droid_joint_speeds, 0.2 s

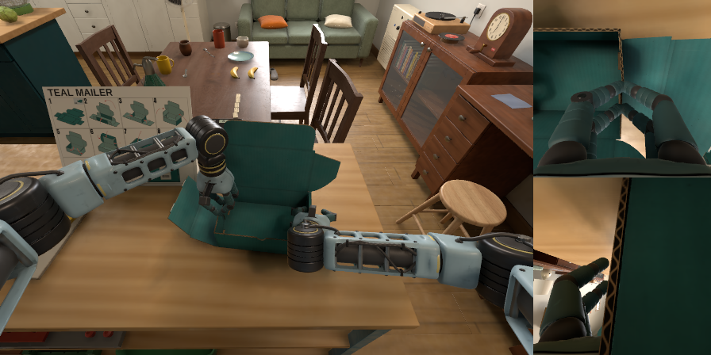R joints 56 33 -92 112 7 -93 5, 496 -126 45, 72 -25 -64, 24 96 -11, 35, tips 19 -25 131, 19 26 131, -19 26 131, -19 -25 131. L joints 73 28 -82 81 78 -90 -45, 510 121 75, -5 0 -100, 12 99 -1, 0, tips 17 6 130, 19 -3 129, -19 -6 129, -19 4 130. Torso joints 735. Base. Head 0 47. Camera 126 0 595, 68 0 -73, 0 -100 0

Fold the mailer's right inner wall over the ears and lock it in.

[-0.03, -0.01, -0.01, -0.04, -0.03, 0.03, 0.02, 0.83, 0.000, 0.000, 0.000, 0.000, 0.000, 0.000, 0.000, 0.000, 0.000, 0.000, 0.000, 0.000, 0.00, 0.00, 0.00, -0.01, 0.00, 0.00, -0.01, 1.00, 0.000, 0.000, 0.000, 0.000, 0.000, 0.000, 0.000, 0.000, 0.000, 0.000, 0.000, 0.000, -0.001, 0.000, 0.000, 0.00, 0.00, 0.00]
